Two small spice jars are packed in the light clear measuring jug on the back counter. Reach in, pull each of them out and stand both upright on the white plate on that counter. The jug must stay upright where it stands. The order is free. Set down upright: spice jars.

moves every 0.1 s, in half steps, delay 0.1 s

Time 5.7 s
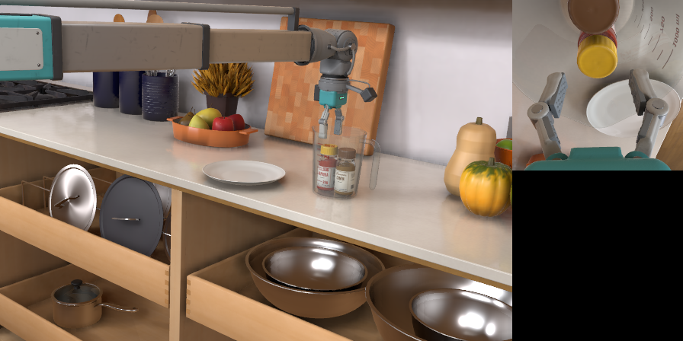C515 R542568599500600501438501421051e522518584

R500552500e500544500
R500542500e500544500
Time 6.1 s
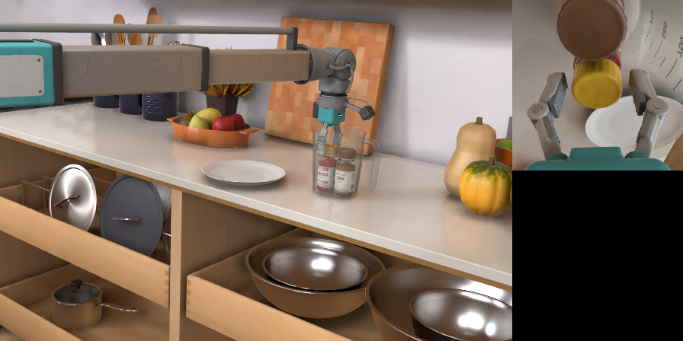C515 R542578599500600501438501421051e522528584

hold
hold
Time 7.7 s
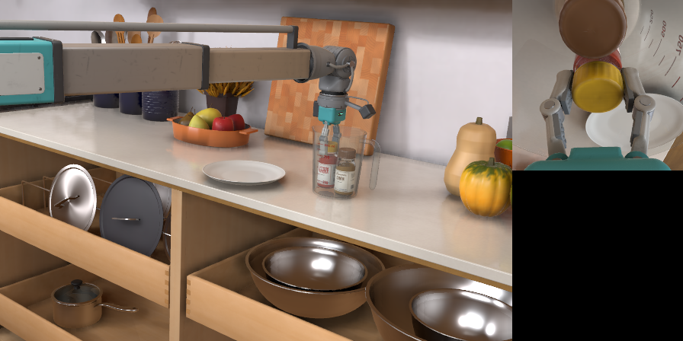C515 R542575599500600501438501421037e522527584

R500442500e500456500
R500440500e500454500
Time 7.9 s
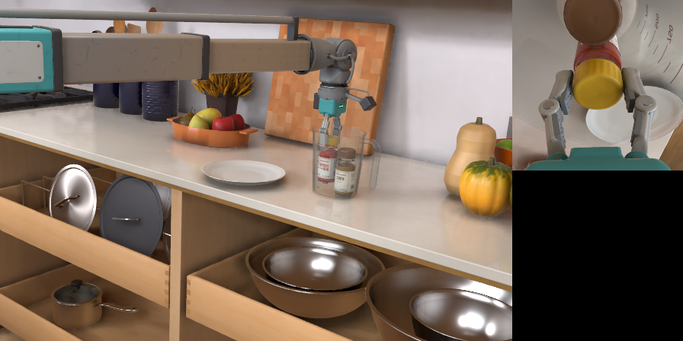C515 R542570598500600501438501421039e522523584

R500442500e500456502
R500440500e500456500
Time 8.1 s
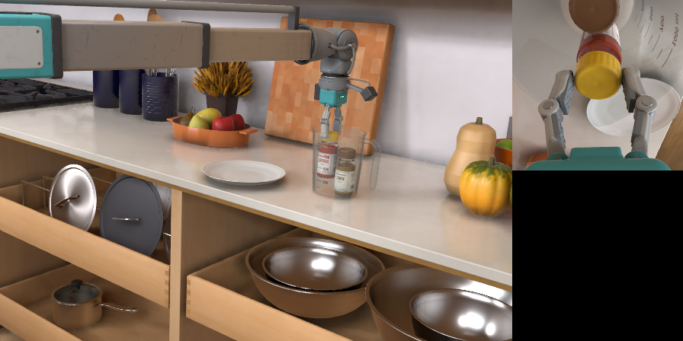C515 R542565599500600501438501421039e522518584

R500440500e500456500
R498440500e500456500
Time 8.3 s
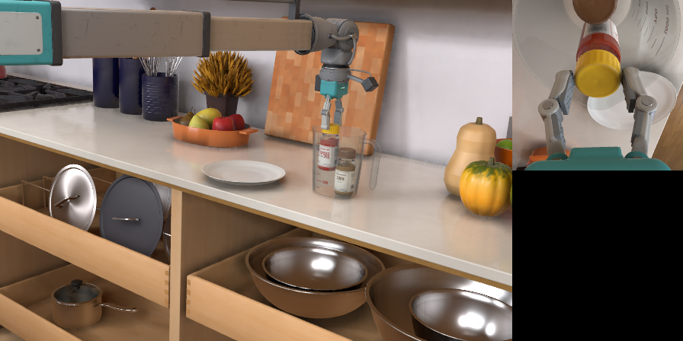C515 R542560599500600501438501421039e522513584

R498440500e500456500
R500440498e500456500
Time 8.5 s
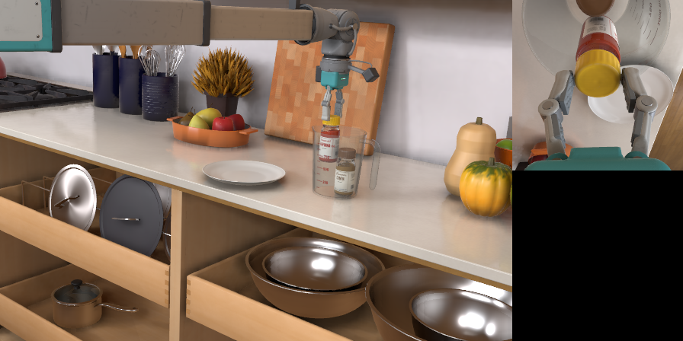C515 R541555599500600501438501421039e522508584

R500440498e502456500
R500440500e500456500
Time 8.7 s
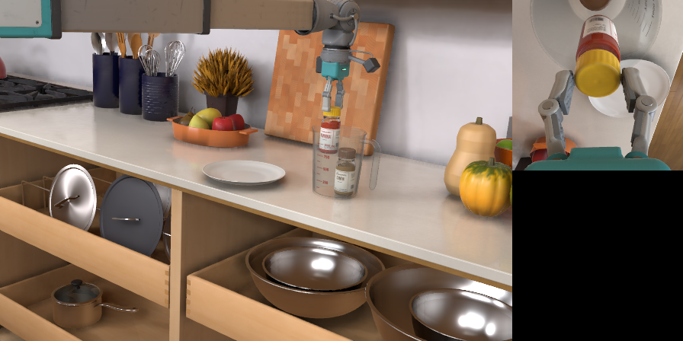C515 R542550598500600501438501421039e521503584

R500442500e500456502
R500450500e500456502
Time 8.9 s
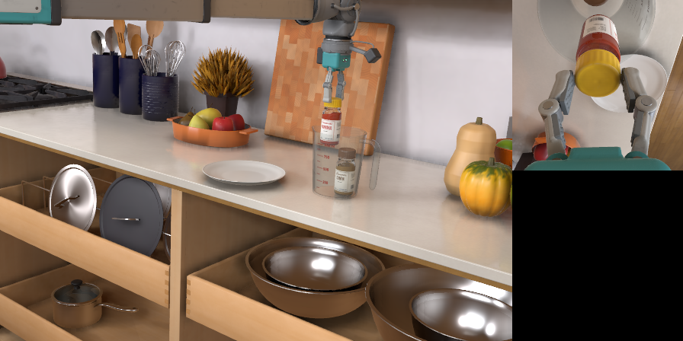C515 R542545599500600501438501421038e522498584

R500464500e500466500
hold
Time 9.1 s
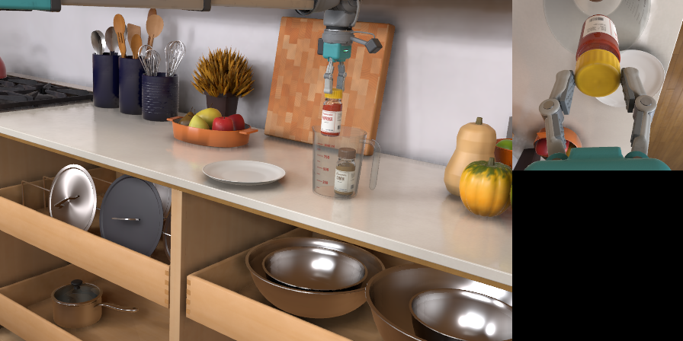C515 R542541599500600501438501421038e522493584

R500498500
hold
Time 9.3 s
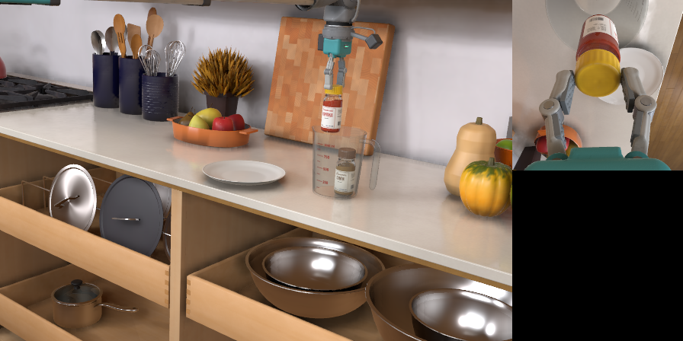C515 R542540599500600501438501421038e522491584

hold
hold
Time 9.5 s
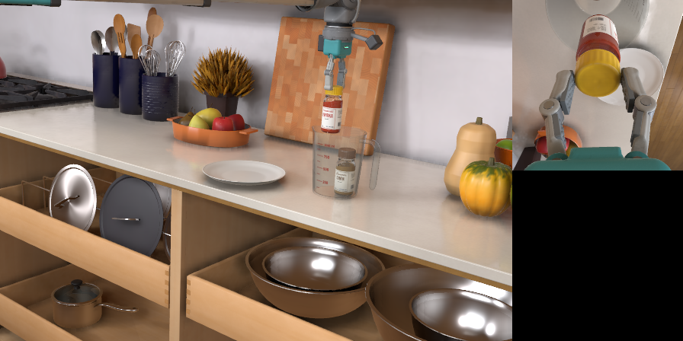C515 R542540599500600501438501421038e522491584

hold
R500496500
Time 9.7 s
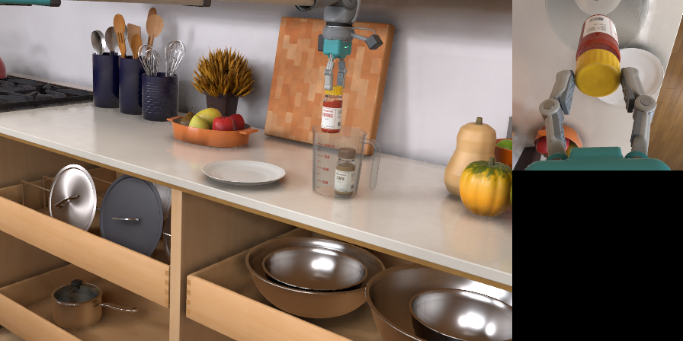C515 R542540599500600501438501421038e522491584

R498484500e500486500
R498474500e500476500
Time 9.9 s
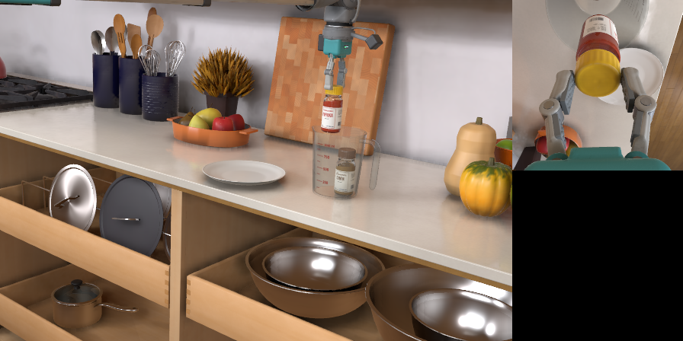C515 R542539599500600501438501421038e522491584

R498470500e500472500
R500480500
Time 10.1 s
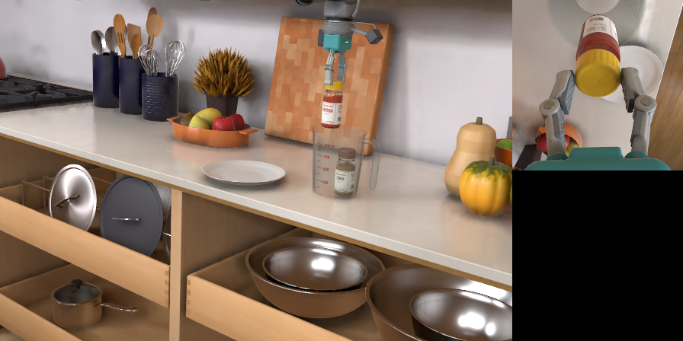C515 R541536599500600501438501421038e521488584

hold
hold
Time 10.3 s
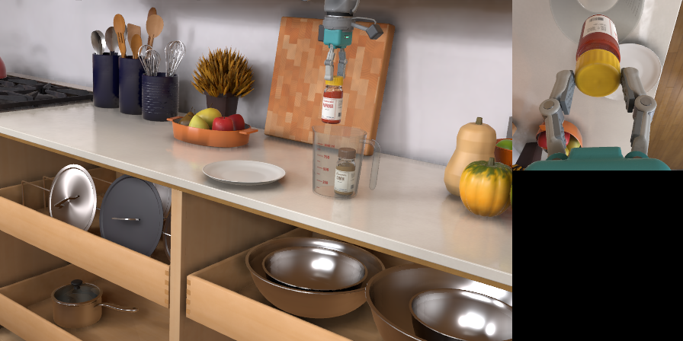C515 R541534599500600501438501421038e521486584

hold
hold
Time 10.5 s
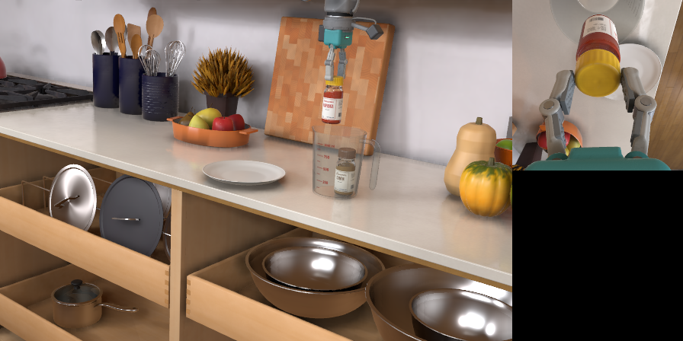C515 R542535599500600501438501421038e522486584

R470500509
R440500522498500502500
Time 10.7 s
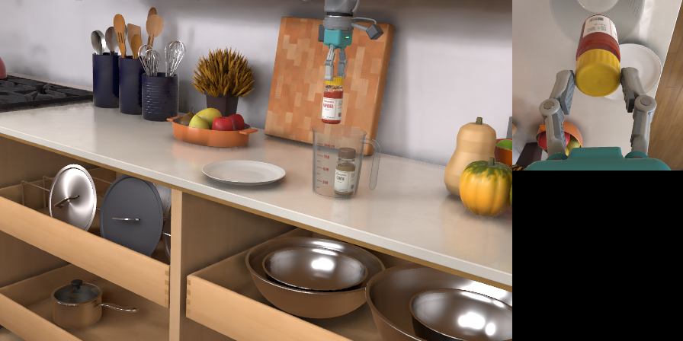C515 R541535599500600501438501421038e522486584

R416500533
R405500537
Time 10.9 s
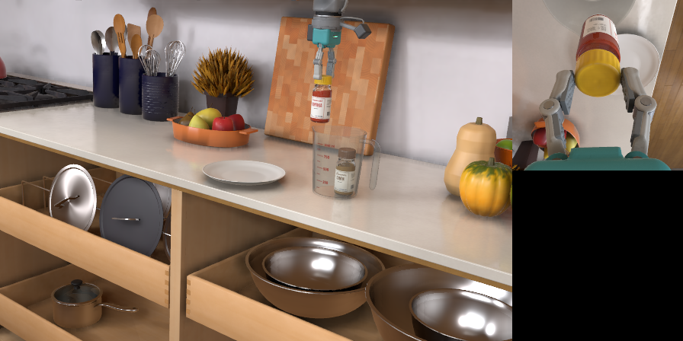C515 R533535602500600500438500421038e516486586

R403500537
R400498538
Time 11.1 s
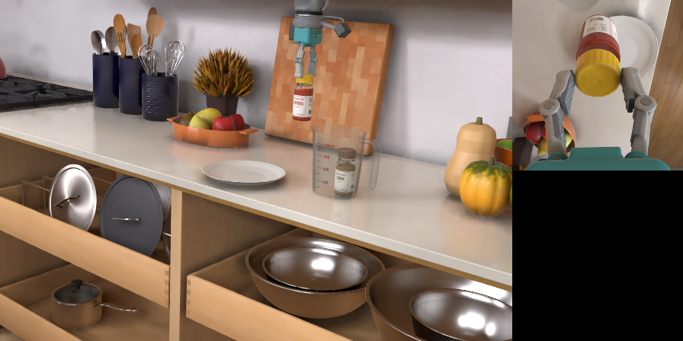C515 R523535606500600500438500421038e507486590

R400498538
R402498539
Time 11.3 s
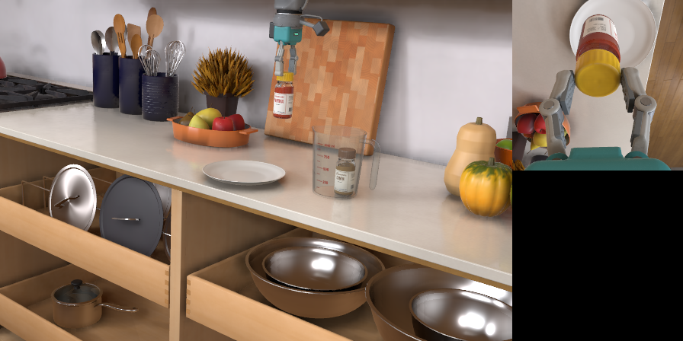C515 R512535610500600500438500421038e497486593

R405498537
R413500534
